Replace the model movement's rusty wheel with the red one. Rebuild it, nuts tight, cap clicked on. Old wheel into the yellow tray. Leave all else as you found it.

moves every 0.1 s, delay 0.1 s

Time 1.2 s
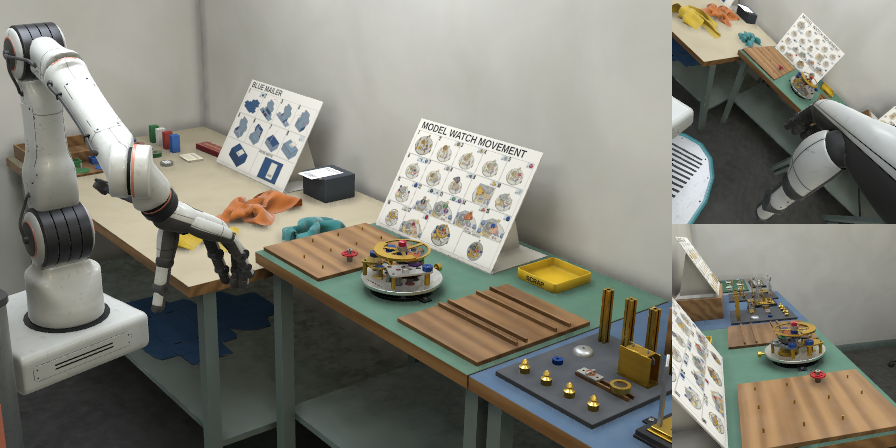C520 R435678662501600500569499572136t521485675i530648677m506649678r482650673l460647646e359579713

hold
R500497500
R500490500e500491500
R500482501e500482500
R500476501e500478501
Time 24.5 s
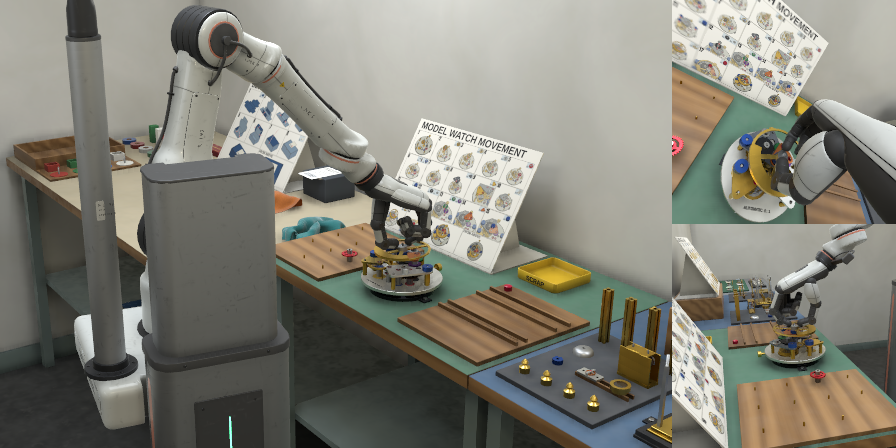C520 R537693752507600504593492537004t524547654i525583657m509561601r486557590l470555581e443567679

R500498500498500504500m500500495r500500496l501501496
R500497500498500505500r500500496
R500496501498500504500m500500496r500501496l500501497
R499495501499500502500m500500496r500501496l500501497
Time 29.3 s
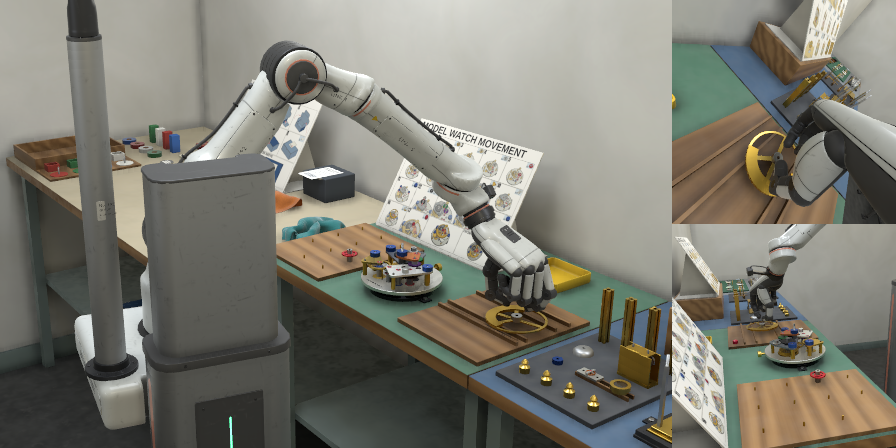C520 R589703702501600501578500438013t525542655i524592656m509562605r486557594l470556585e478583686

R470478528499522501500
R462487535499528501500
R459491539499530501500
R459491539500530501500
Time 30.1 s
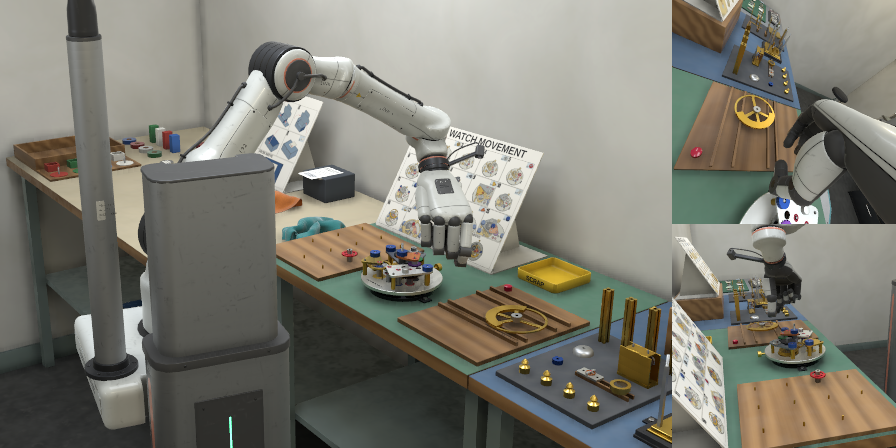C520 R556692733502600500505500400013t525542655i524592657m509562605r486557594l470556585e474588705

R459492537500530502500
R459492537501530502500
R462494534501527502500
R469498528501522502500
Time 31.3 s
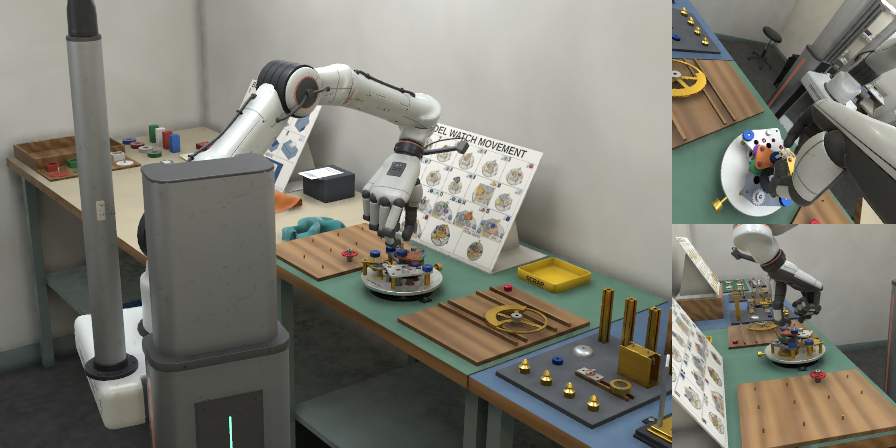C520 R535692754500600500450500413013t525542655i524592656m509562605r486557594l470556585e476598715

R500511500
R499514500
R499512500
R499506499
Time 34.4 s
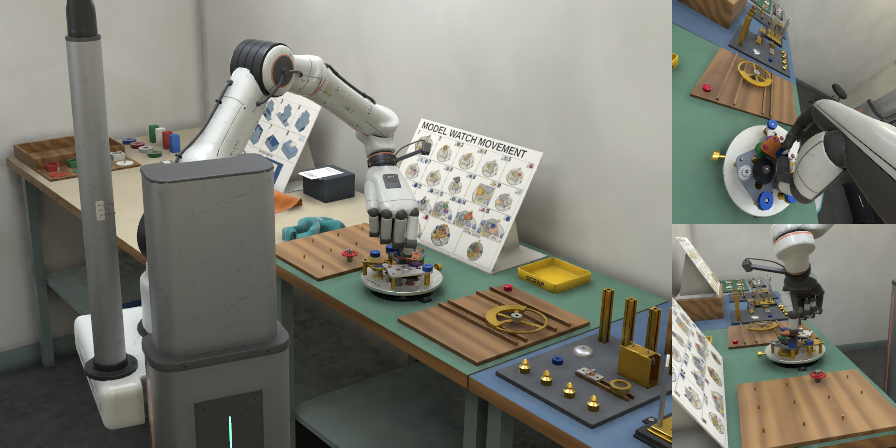C520 R535698753500600500521501402004t523549654i525585657m509564589r486561579l469560573e465587712

Rt502514493i503485492r499500500
Rt500499500i500499500r500499500
Ri500501500
Rt500498500i499502500
Rt500498500i499502500
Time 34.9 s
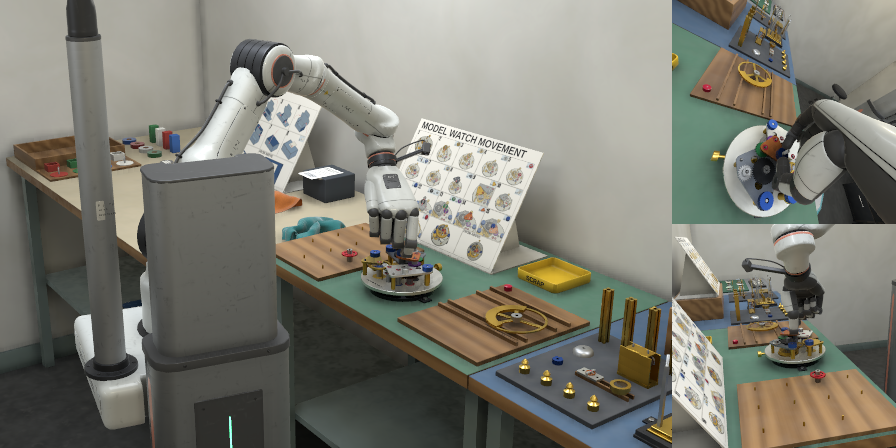C520 R535698753500600500521501402006t523548654i525587657m509564589r486560580l469560573e465587712

Rt500497500i499502500
Rt500496500i500503500
Ri500503500
Rt500499500i500501500m500499502r500499501l500499501
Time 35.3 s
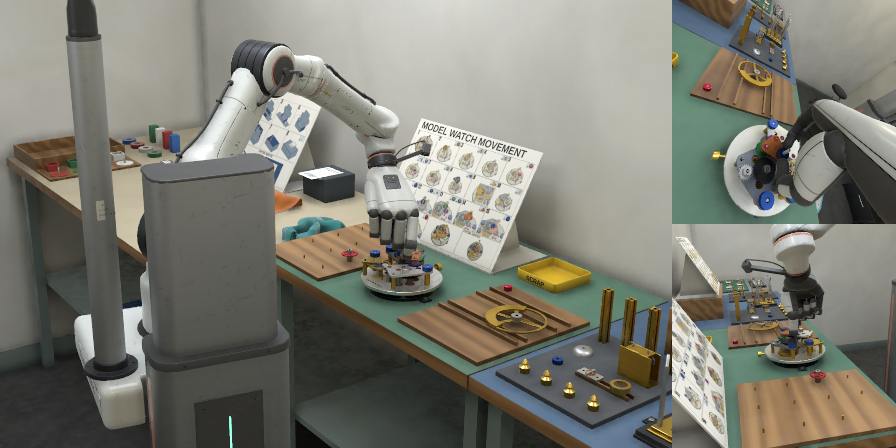C520 R535698753499600500521500402012t523544654i525590657m509564589r486560580l469560573e465587712

Rt501500501m500499508r500500505l501497504
R499499499500501499500m500497511r500498505l502496506
R499498500500504499500t501499500m500498511r500498510l501498507
R500498500500509500500m500500508
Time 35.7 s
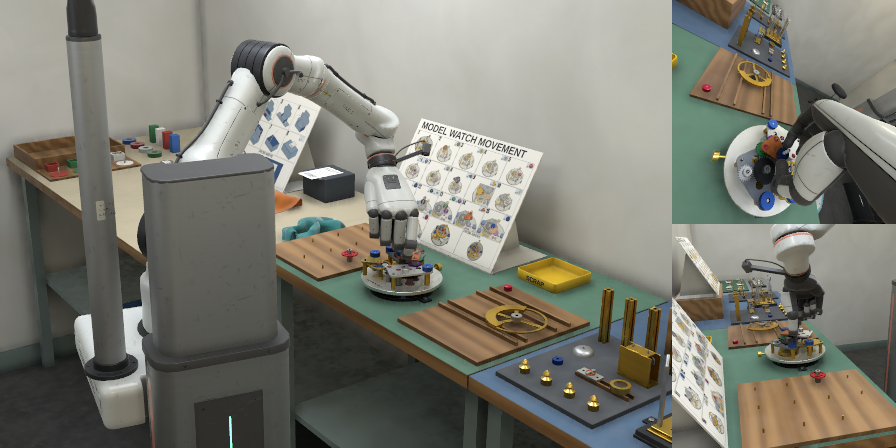C520 R535698753500600500518500402011t524544655i525590657m509561600r486558586l470556578e465588712

R500499500500513500500m500501505r500499506l501499504
R500499500500515500500r500500503l500500502
R499499500500515500500m500500502r500500503l500500503
R500498500500513500500l500500502
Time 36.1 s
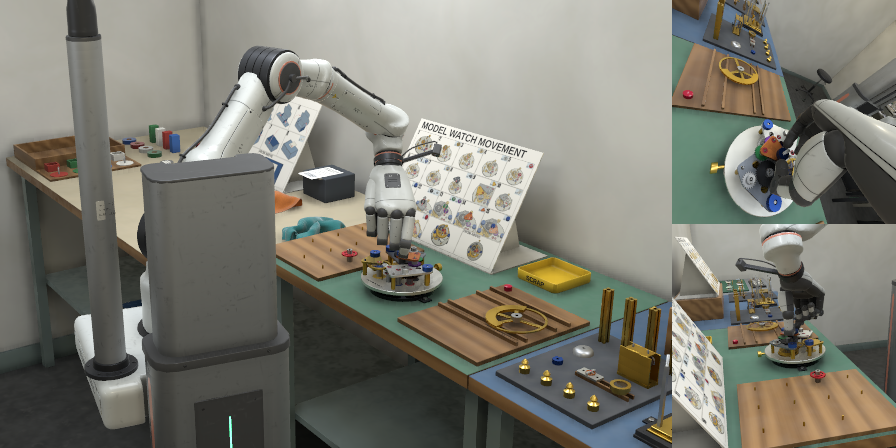C520 R535697753500600500497500400012t524543654i525590657m509562605r486557593l469555583e469592715

R500499499500510500500l501500502
R495499500500506501500
R487500501
R485499505
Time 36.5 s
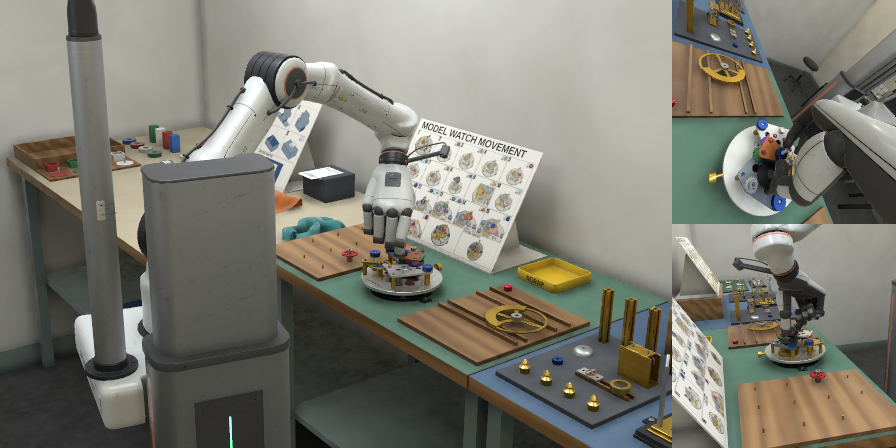C520 R533697754500600500486500401012t524543654i525590657m509562605r486557594l470555584e470593715

R491499510
R501499509
R509500503
R509500499
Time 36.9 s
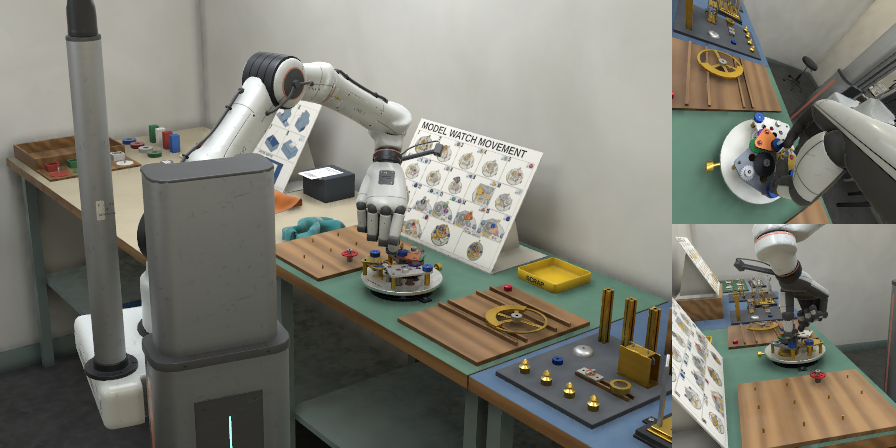C520 R532697757499600499486499401013t524543654i524592657m509562605r486557594l470555584e470595717

R507499498501500499500
Ri501496498
Ri501494498
hold
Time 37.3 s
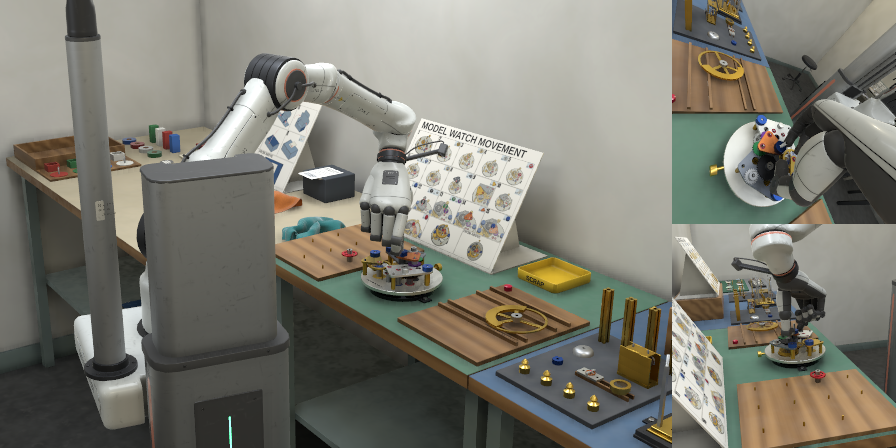C520 R533697756500600500485500401014t524543654i524594658m509562605r486557594l470555584e471595717

Ri501492497
R509500501
R521500501i502491497
R522500493i502489497
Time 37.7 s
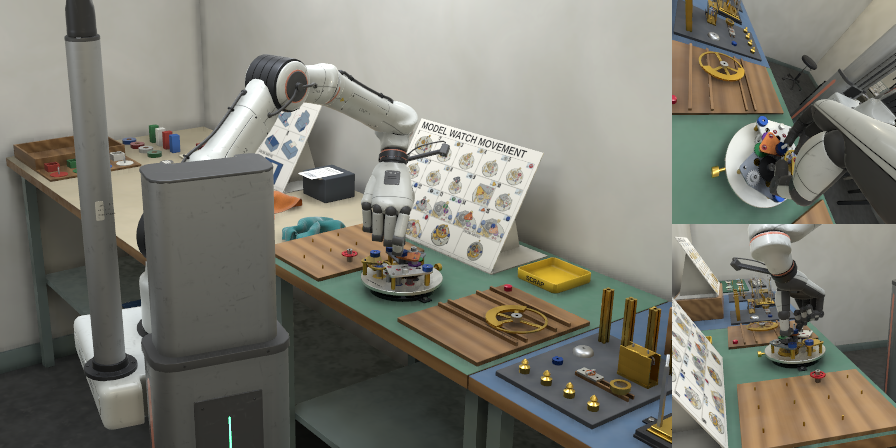C520 R537697756500600500485500401015t524543654i524596658m509562605r486557594l470555584e473597717

R510502479i502487496
R494500475i500497499
R483497487i499504501
R478497499i499505502
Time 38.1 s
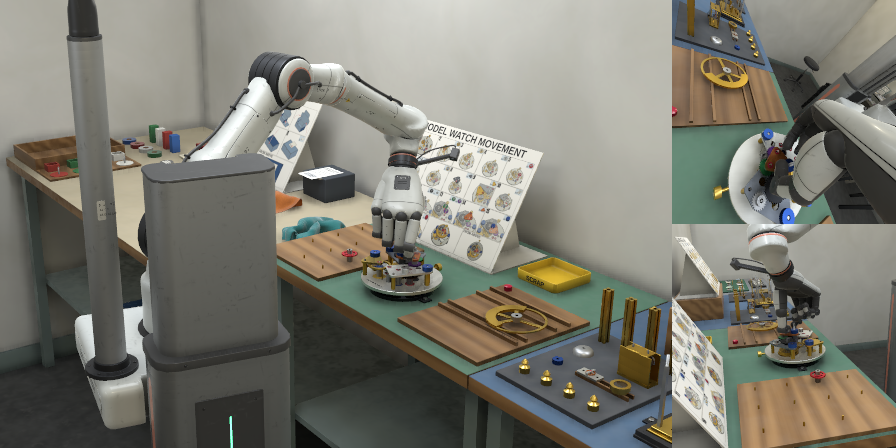C520 R538697749500600501486501401012t528541655i525586655m509562605r486557594l470555584e471592713

R474500502t496503499
R478501509t492506498
R491502522t495509498
R506501525t499503499
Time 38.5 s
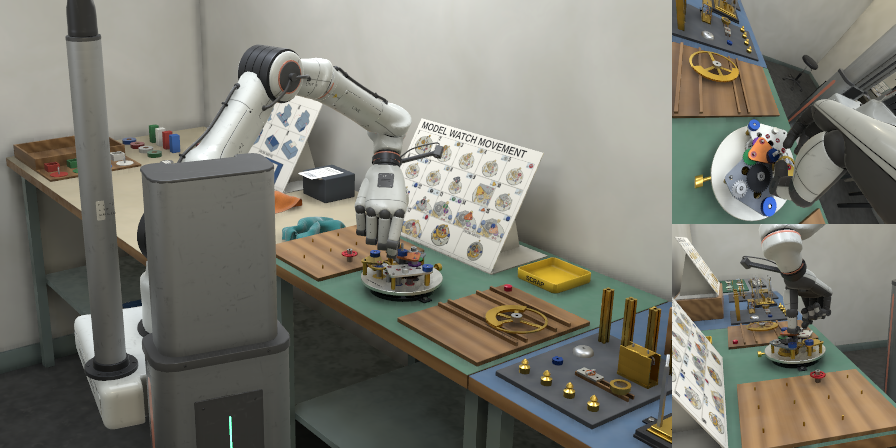C520 R530697755500600500486500401011t523544654i525590656m509562605r486557594l470555584e469592715

R515500511t501500500
R520499500
R527500497t501499501
R521501490i502490497
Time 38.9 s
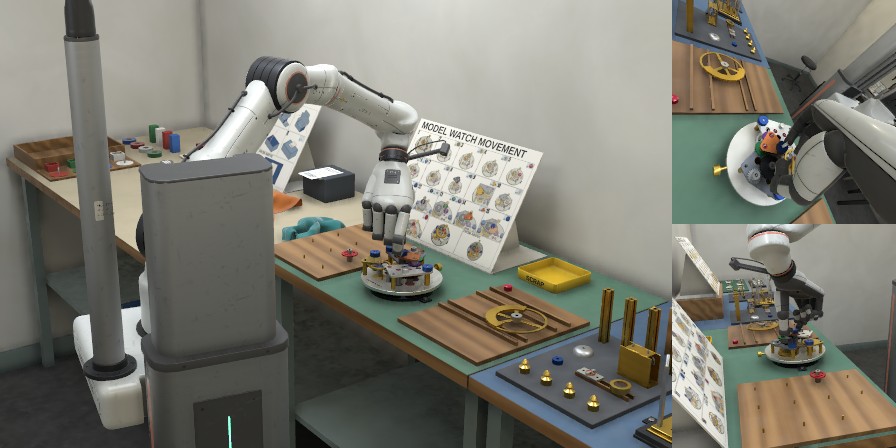C520 R538697756500600500485500401015t524544654i523598659m509562605r486557594l470555584e473597718

R507502477i502488497
R493499474i500496499
R483498487i499500500
R478498499i499502501
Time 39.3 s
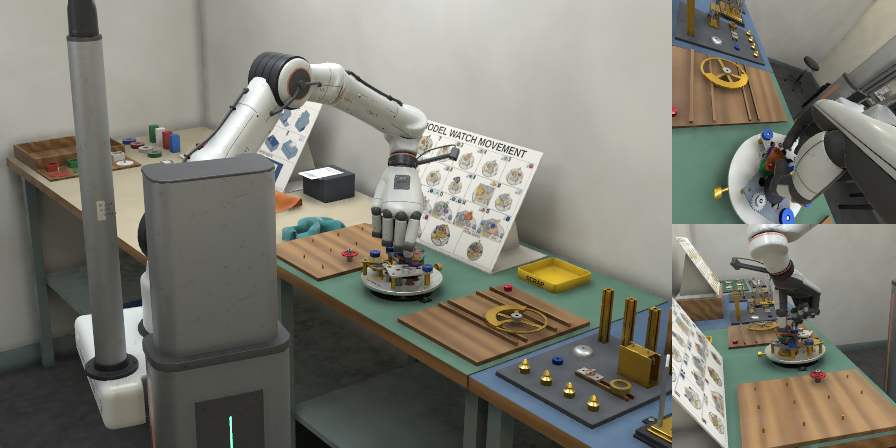C520 R538697749500600501486501401012t528541656i525588656m509562605r486557594l470555584e471592713

R474500502t496502499
R477501510i500501500
R489502522t491509497
R506501525t497504499
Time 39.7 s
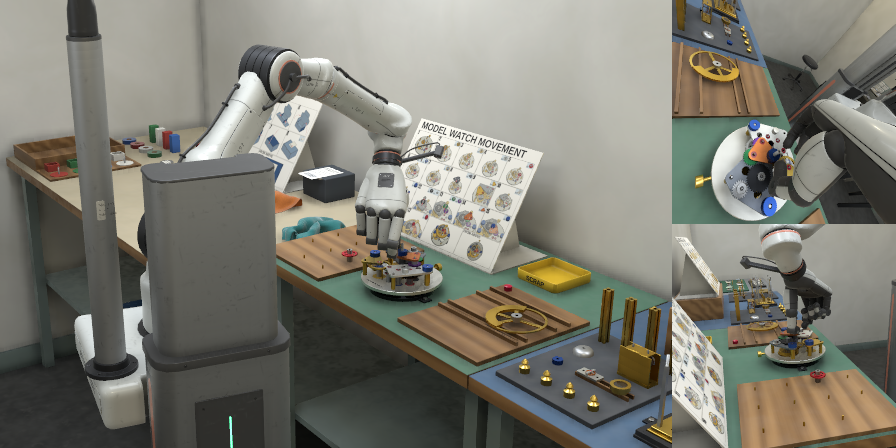C520 R530697754500600500486500401011t524543655i525590656m509562605r486557594l470555584e469592715

R515500512t500501500
R520500500t502499500
R527500497
R521501490t501499500i501490498
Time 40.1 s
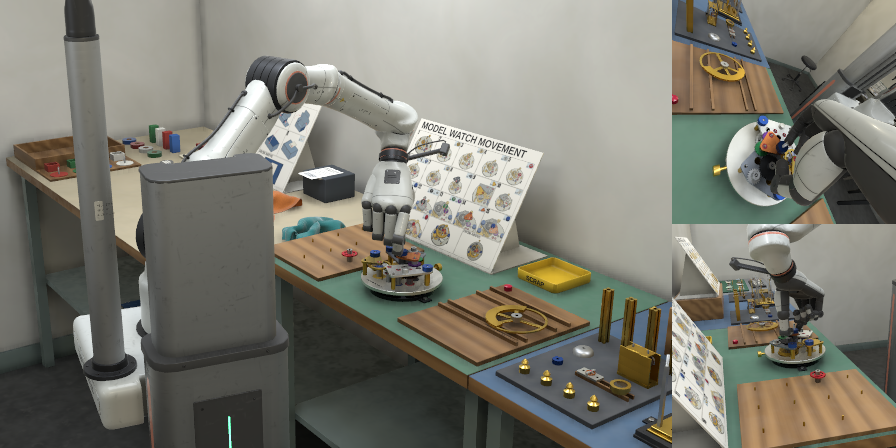C520 R538697756500600500485500401015t524544654i523598658m509562605r486557594l470555584e473597718

R506502477i502488497
R493499475i500497499
R483497487i500501500
R478498499
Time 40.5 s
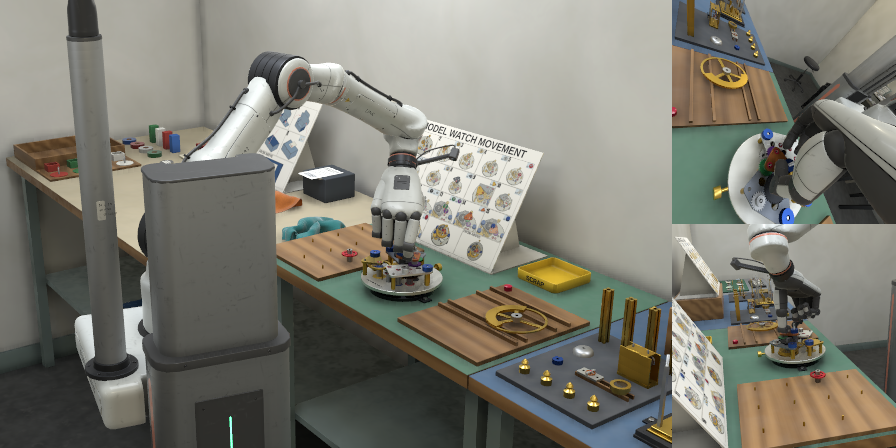C520 R537697749500600501486501401013t528541656i525589656m509562605r486557594l470555584e471592713

R475500502
R478501509t492505498
R490501522t492509497
R505500525t498504499
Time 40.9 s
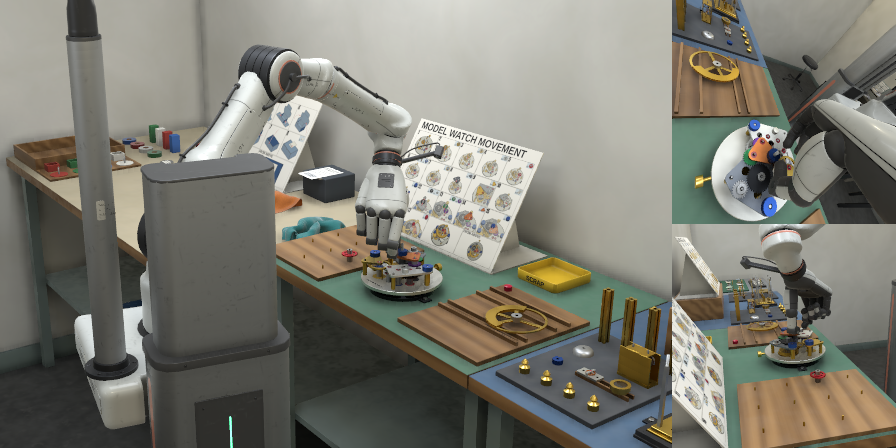C520 R530697754500600500486500401011t524543654i525590656m509562605r486557594l470555584e469592715

R515500512t500501500
R520500500t502499501
R527500497
R521502490i502490497
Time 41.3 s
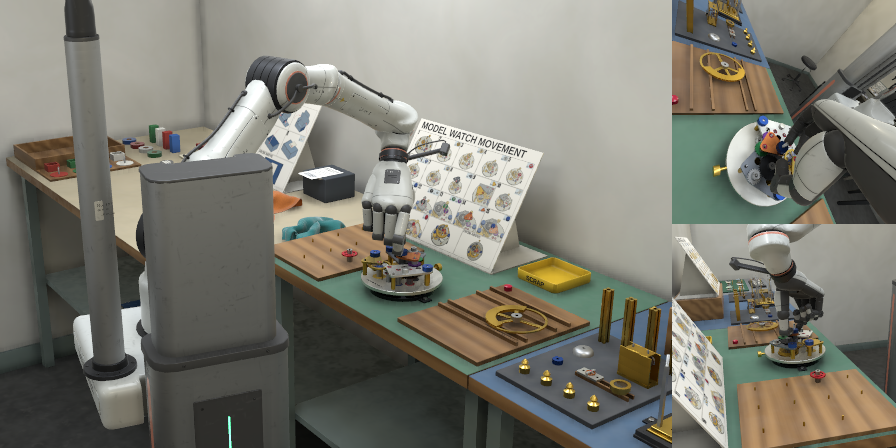C520 R538697756500600500485500401015t524544655i523598658m509562605r486557594l470555584e473597718

R507502477i502488497
R493499474i500496499
R483497487i500500501
R478498500i500502501
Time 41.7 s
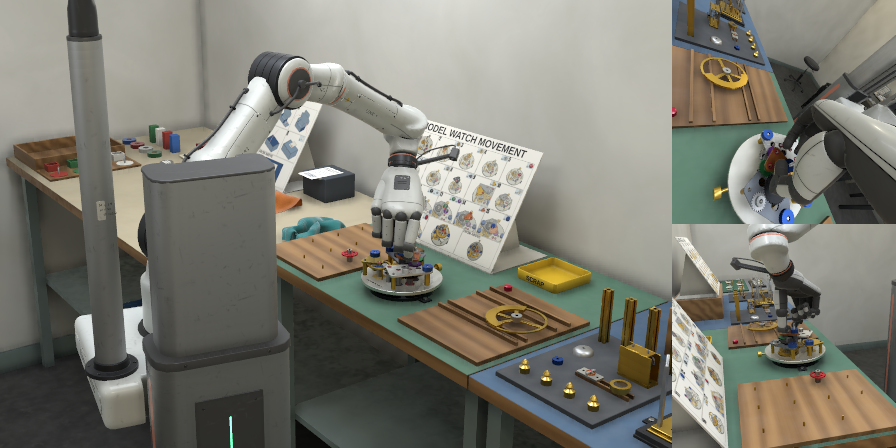C520 R537697749500600501486501401013t528541656i525588656m509562605r486557594l470555584e471592713

R474500502
R477501509
R490502522t492509497
R506500525
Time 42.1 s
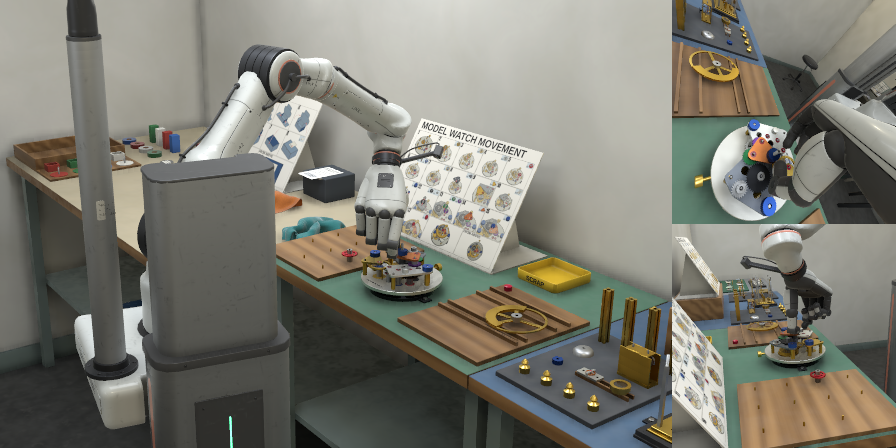C520 R530697754501600500486500401011t524543655i525590657m509562605r486557594l470555584e469592715

R516500512t500501500
R520500500t502499501
R526500497
R520500491t501499500i502490497
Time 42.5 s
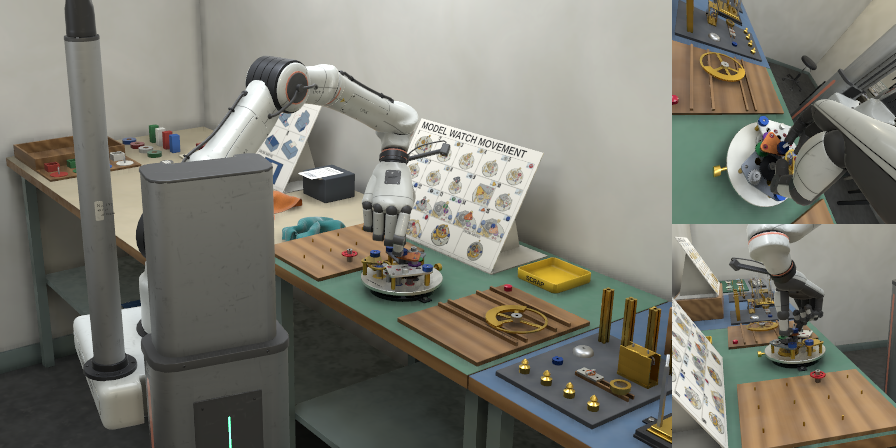C520 R538697756500600500485500401015t524544655i524598659m509562605r486557594l470555585e473597718

R506500478i501489496
R493499475i500496498
R483498486i499500500
R479498499i500502501
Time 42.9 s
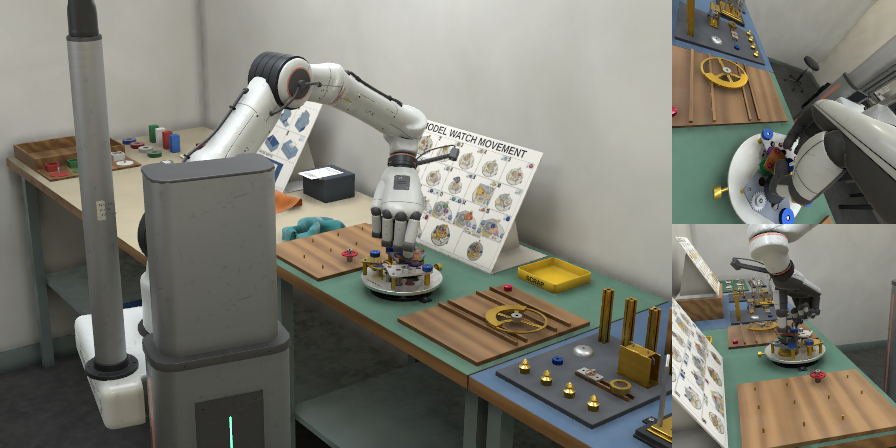C520 R537697749500600501486501401013t528541656i525588656m509562605r486557594l470555585e471592713

R474500502
R477500510t492505498
R489501522t492510497
R506500525t497505499
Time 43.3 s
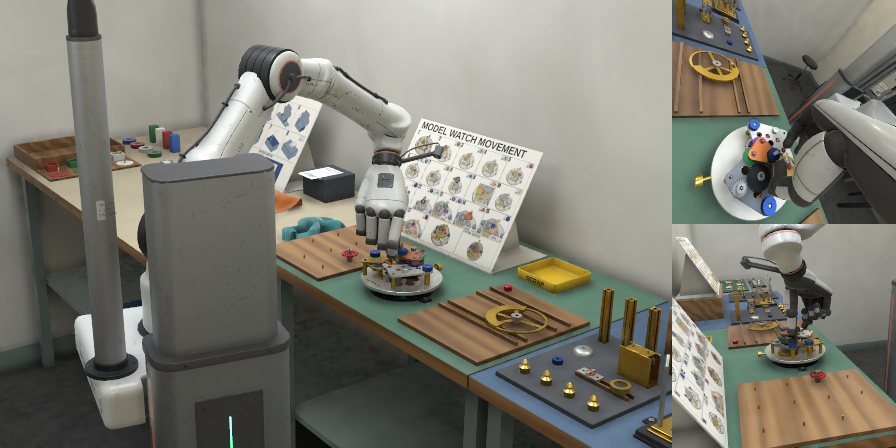C520 R530697754500600500486500401011t524543654i525590657m509562605r486557594l470555585e469592715

R516501512t500501500
R515500501t502499501
R512499498t502498500
Ri502490497
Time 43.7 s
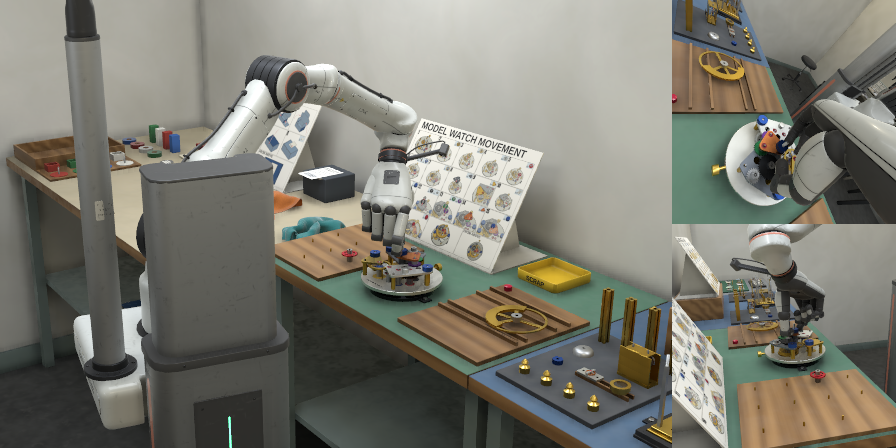C520 R535697757500600500485500401015t524544655i523598659m509562605r486557594l470555585e472596717

R503500502t500499500i502489496
Ri502487496
Ri503486495
R505499503i503484495
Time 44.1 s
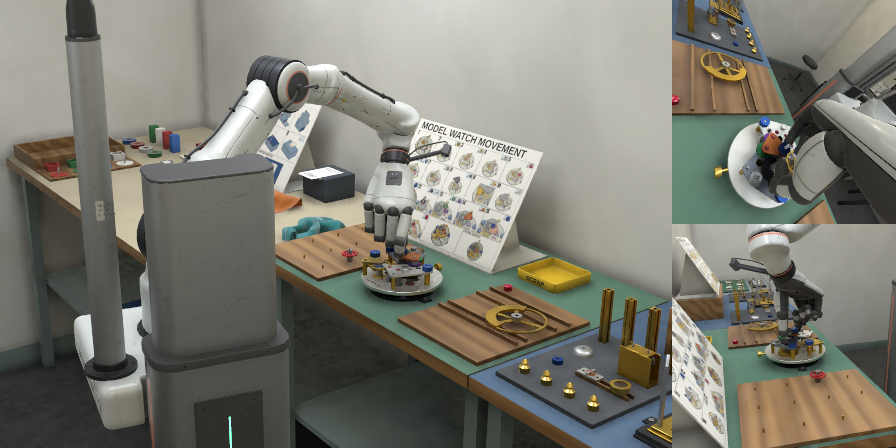C520 R535697756500600500485500401015t525543655i523598658m509562605r486557594l470555585e472596717

R513499503i503483494
R516499497i503482494
R507499482i503483493
R495498474i501490495
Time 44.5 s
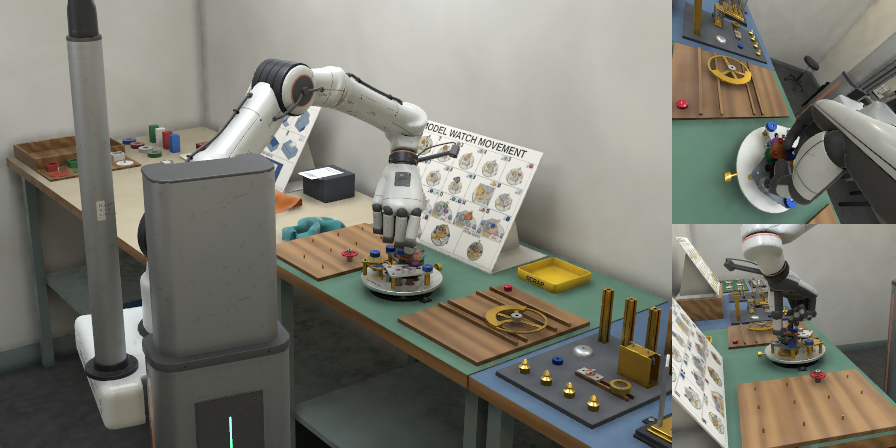C520 R540698753500600500486500401007t525543655i527581653m509562605r486557594l470555584e474596716

R485498483i499505502
R480498498i498510504
R475500502t497503499i498510504
R476501507t492506498
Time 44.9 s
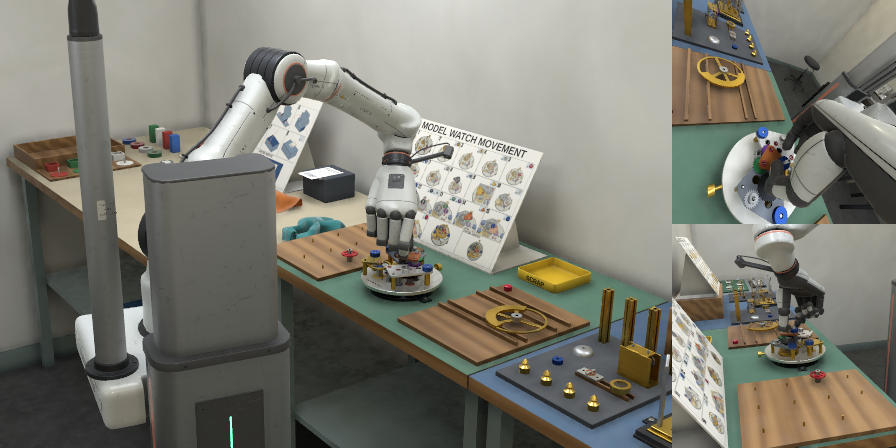C520 R533697750500600501486501401018t528536657i525588656m509562605r486557594l470555584e469590713

R488501519t493509497
R504500526t498505498
R514500515t501500500
R519500502
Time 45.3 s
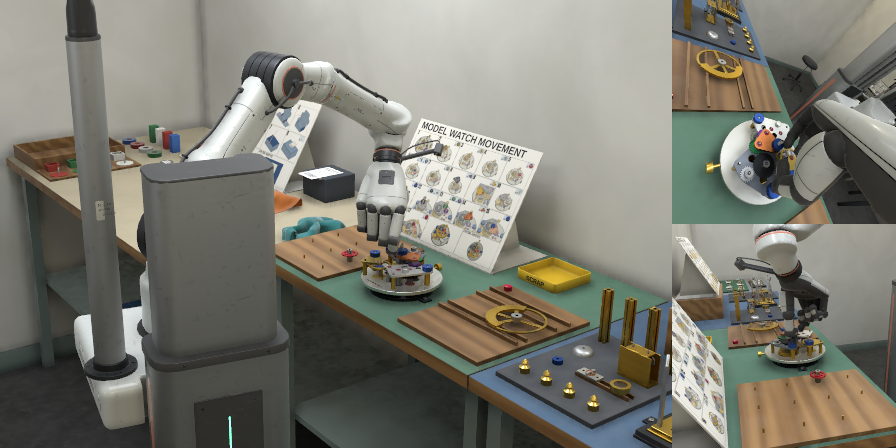C520 R532697758499600499485499401012t523545654i524594657m509562605r486557594l470555585e471595718

R525500497
R523501493i502490497
R510500481i502488496
R495499474
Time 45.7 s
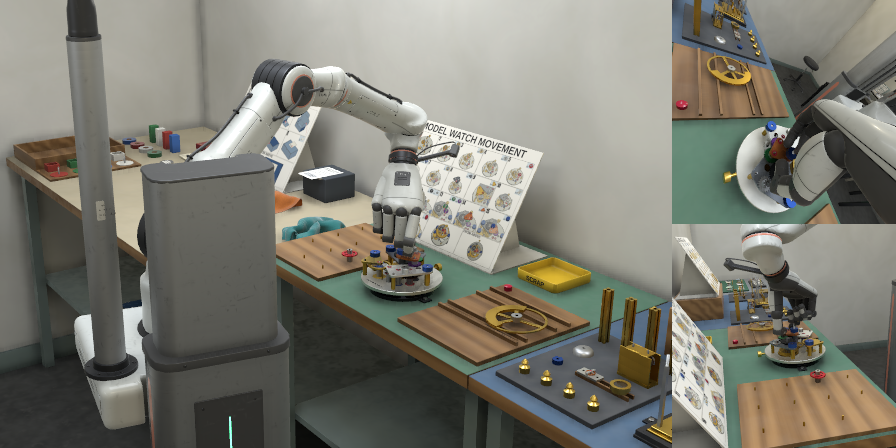C520 R540698753500600500486500401011t524543654i525589656m509562605r486557594l470555585e474596716

R484498483i500500501
R479498497i499502501
R475500502
R478500506t495507498
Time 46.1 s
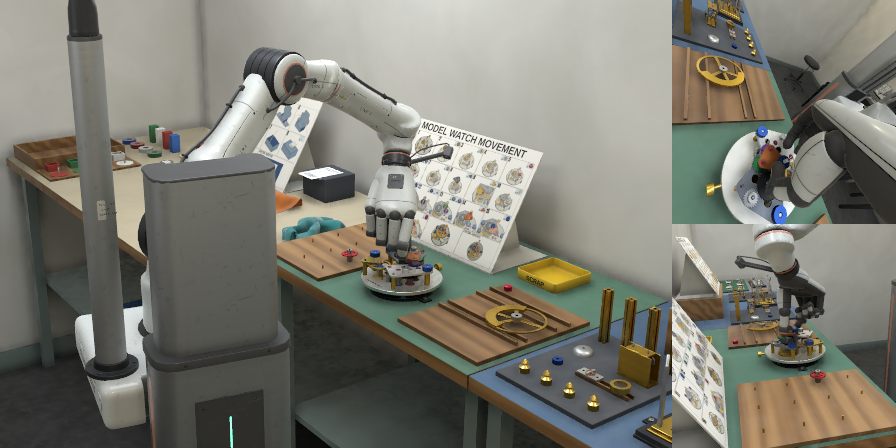C520 R533697750500600501486501401017t525537656i525589656m509562605r486557594l470555585e469590713

R491500518t498509498
R504499526t500504499
R513501515t501500500
R519500502
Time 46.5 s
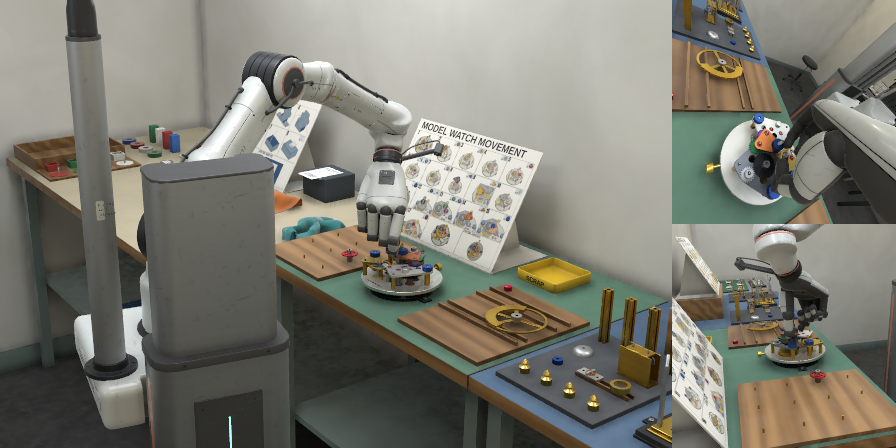C520 R532697758499600499485499401011t524545654i524594657m509562605r486557594l470555585e471595718

R525499497
R522500493i502490497
R508500481t500499500i502489496
R494499473i501495498
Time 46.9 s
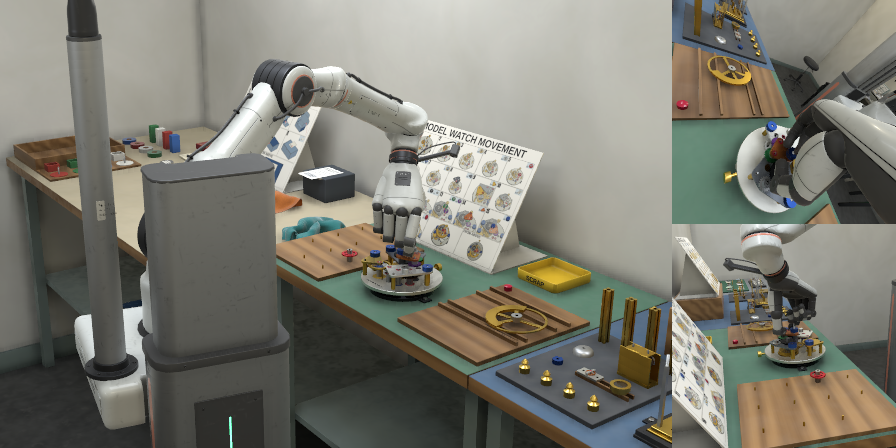C520 R540698753499600500486500401011t524544654i525589656m509562605r486557594l470555585e474596716

R484498483i500500501
R479498497i499502501
R475500502
R478501506t494507498
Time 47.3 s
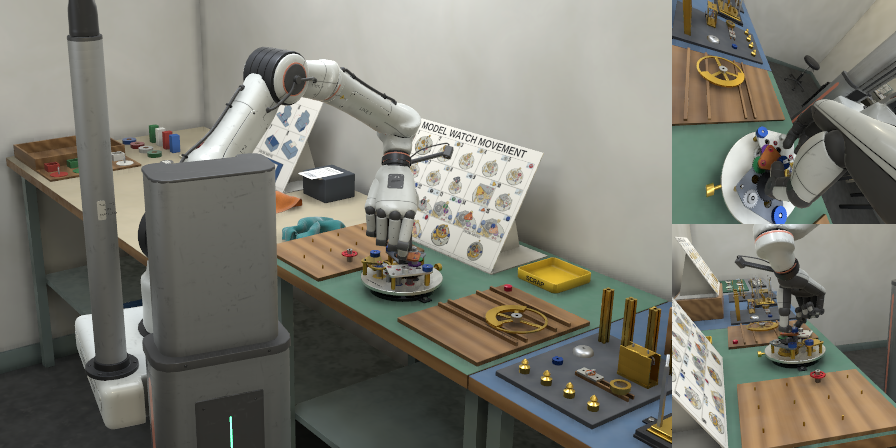C520 R533697750500600501486501401018t526536656i525589656m509562605r486557594l470555585e469590713

R490500519t497510497
R504499527t499505499
R514500516t501500500
R519501501
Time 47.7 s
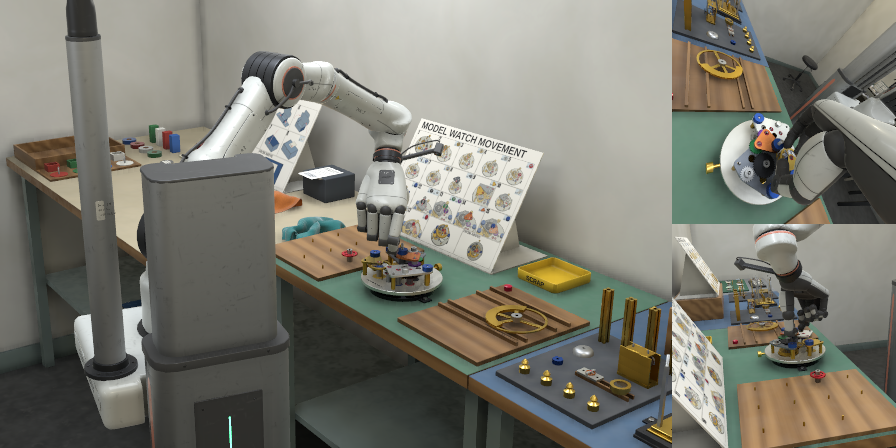C520 R532697758499600499485499401011t523545654i524594657m509562605r486557594l470555585e471595718

R525500497
R522500493i502490497
R508500481i502489497
R494499473
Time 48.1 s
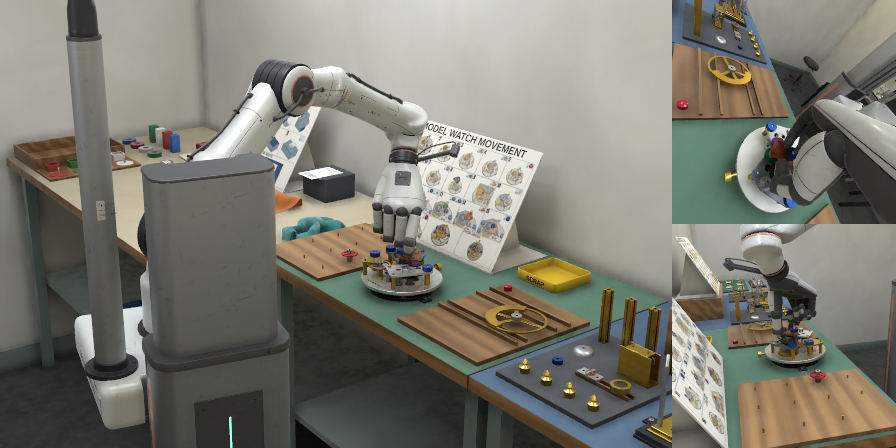C520 R540698753499600500486500401011t524543654i525589656m509562605r486557594l470555585e474596716

R485498483i499500500
R480498497
R475500502i500502501
R479501503t493505499
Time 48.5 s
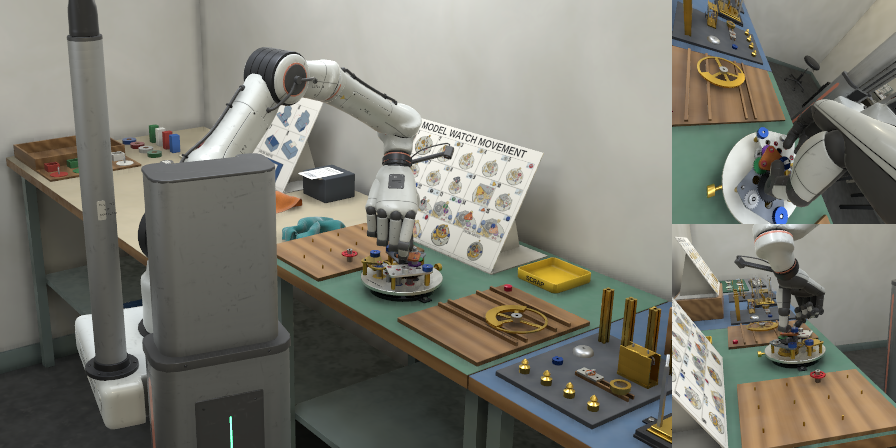C520 R533697750500600501486501401018t527536656i525589656m509562605r486557594l470555585e469590713

R499500507t495509498i500501500
R514498510500496500500t498506499
R512497505500487501500t500504499
R503496499500484501500t502500500
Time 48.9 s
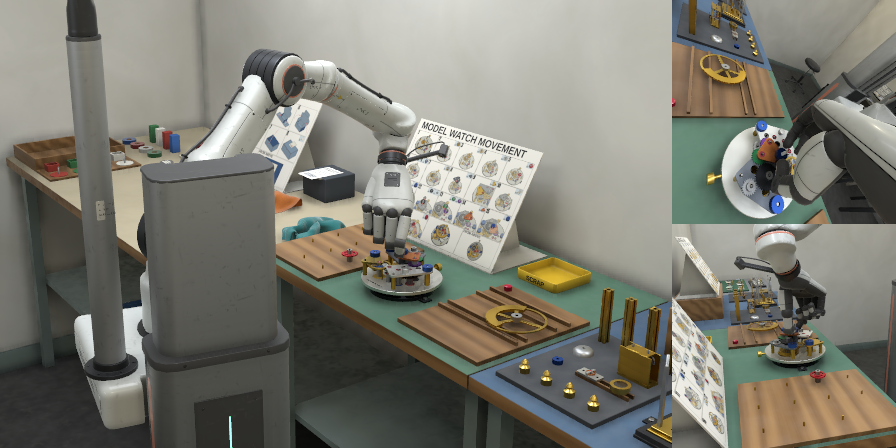C520 R535697753499600500495500400009t522545654i525590656m509562605r486557594l470555585e469592714

R499496498500490499500t502498500
R499498499
hold
R499499500500500500500
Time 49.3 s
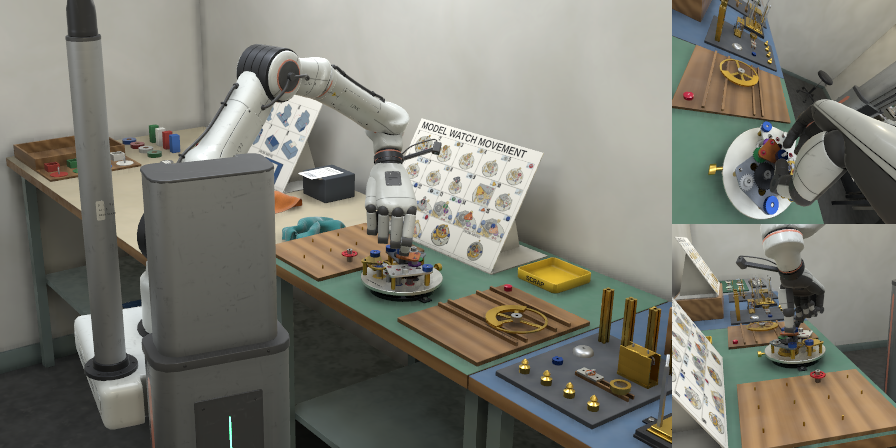C520 R535696753500600500504500400011t524544654i525590656m509562605r486557594l470555585e468590713

hold
Rt500505500i500496500
Ri500495500
hold
Rt500498500i500495500
Ri500499500
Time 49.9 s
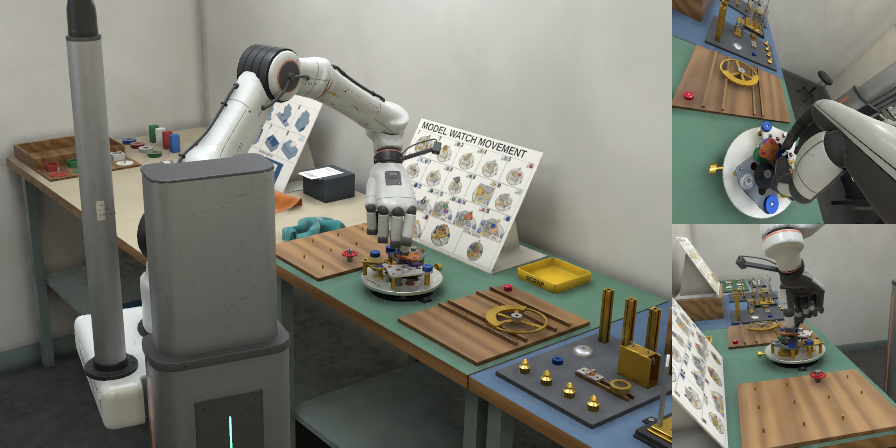C520 R535696753500600500504500400007t524545654i525585657m509562605r486557594l470555584e468590714

Rt500500499i500498499m500500499r500500499l500500499
Rt501503499i501498498m500500496r500500496l500501497
Rm500499495l501500496
Rt501504499i501497499m500500495r500500496l501501496
Rt500503499m500500496r500500496l500501497
R500499499500504500500m500500496r500501496l500501497
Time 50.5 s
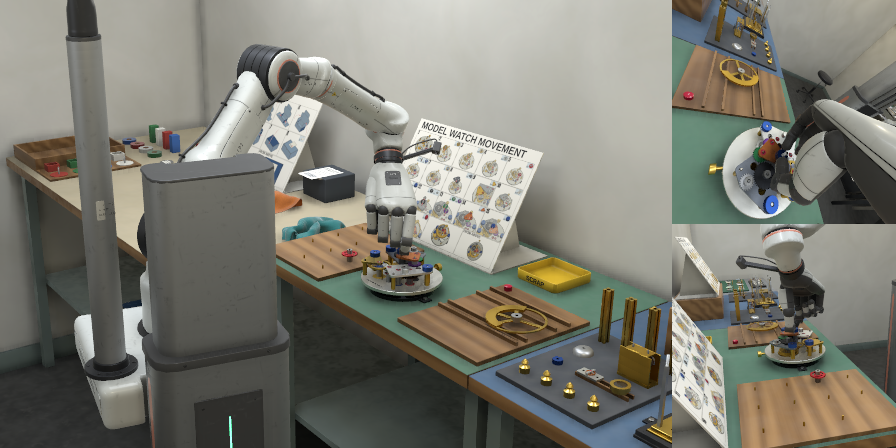C520 R535696753500600500504500400005t524547654i526584656m509561600r486557589l470556580e468590713

R500500500500515500500i500497499m500501497
R499500500500525500500t501504499r499501498l500500498
R499500500500528500500i500496499m500501498r499501498
R499500500500524500500t501505498m500501497r499501497l500501498
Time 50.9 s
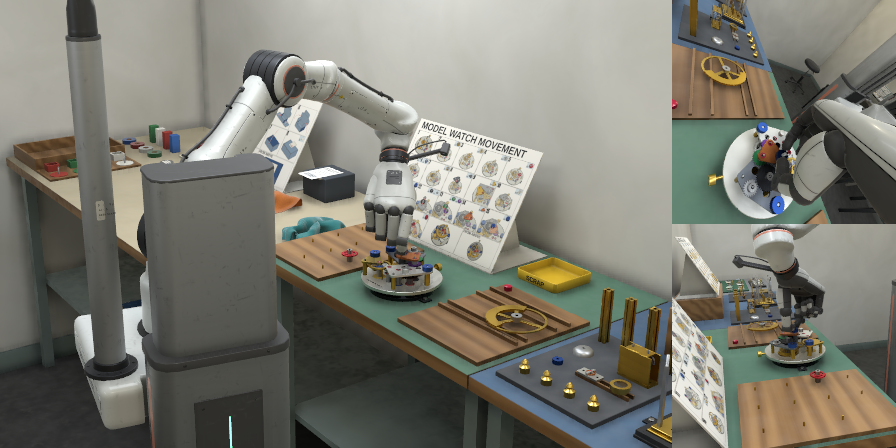C520 R535696753500600500478500403005t524547654i526584656m509562596r486558586l470557577e473595716

R499500499501513500500i501495498m500501496r500501497l500501497
R499500499501500500500t501506498i501494498m500501496r500501497
R499500499500484500500m500500497r500501497l500501497
R500500499500474500500
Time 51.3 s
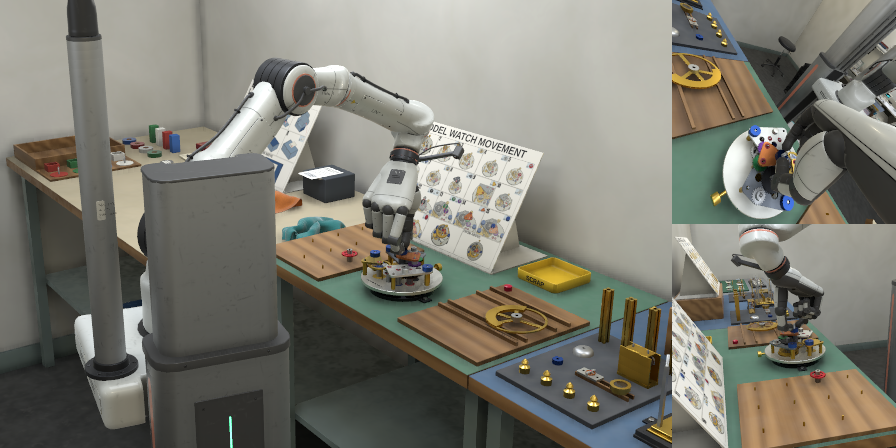C520 R535696753500600500466500406006t524547654i525584656m509564592r486559582l469558574e473595715

R500500499500470500500m500500498r500502498
R500500498500470500500
R500499499500471500500
R500496499500477500500
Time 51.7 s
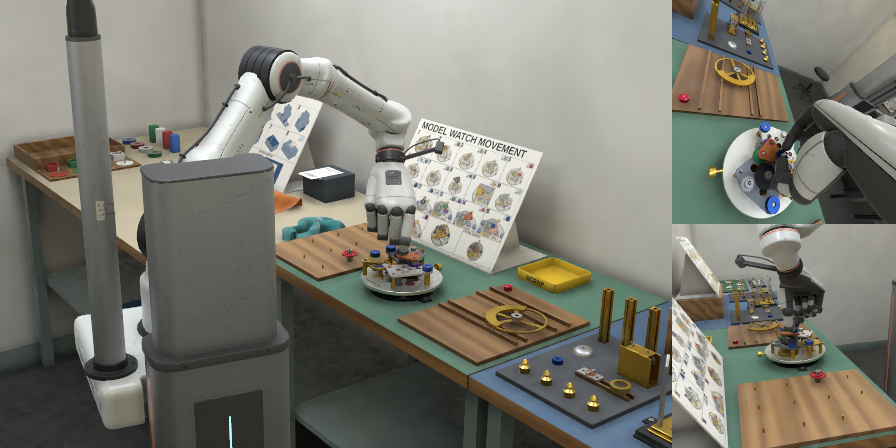C520 R535696752500600500510500401006t524547655i525584656m509564589r486561580l469559573e465587712

R499488499500488500500
R499478499
R499470499
R505469497499499499500
